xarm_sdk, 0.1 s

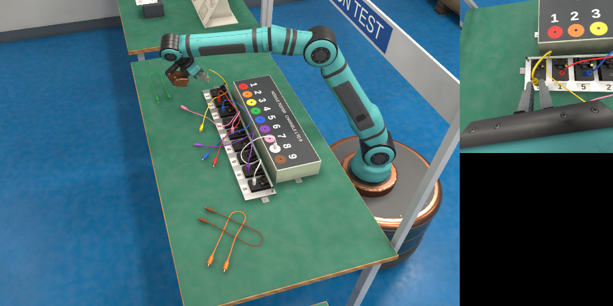R 791 -261 920, -55 -19 -81, -32 95 -1, 12. Base. Camera 925 1175 1962, -11 -68 -72, -99 17 0
arm.set_servo_cartesian([790.9, -260.7, 920.4, -179.5, -35.4, -161.7])
arm.set_gripper_position(89)
base.move(0.0, 0.0, 0.0)

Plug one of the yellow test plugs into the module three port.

arm.set_servo_cartesian([788.8, -260.0, 916.0, -180.1, -35.8, -161.3])
arm.set_gripper_position(0)
base.move(-0.1, 0.0, 0.0)
